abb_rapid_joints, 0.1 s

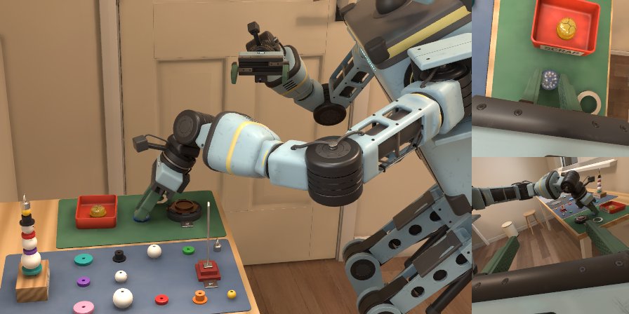R joints 48 28 -7 130 -80 66 -34, 416 -90 184, 12 99 -7, 99 -12 -6, 110. L joints 105 44 -78 91 -127 69 51, 674 268 21, 53 2 -85, 2 -100 -1, 28. Torso joints 325. Camera 562 1608 758, -5 -91 -42, -100 4 3
T_ROB_R: MoveAbsJ [47.8,28.4,-7.3,129.9,-80.0,65.9,-33.6], vmax, fine, tool0;
T_ROB_R: g_MoveTo 110.0;
T_ROB_L: MoveAbsJ [105.4,44.1,-78.3,90.8,-126.9,68.8,51.1], vmax, fine, tool0;
T_ROB_L: g_MoveTo 27.6;
Set_torso [325.0];

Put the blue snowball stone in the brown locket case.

T_ROB_L: MoveAbsJ [106.3,44.3,-77.8,91.3,-126.1,70.0,50.8], vmax, fine, tool0;
T_ROB_L: g_MoveTo 0.3;
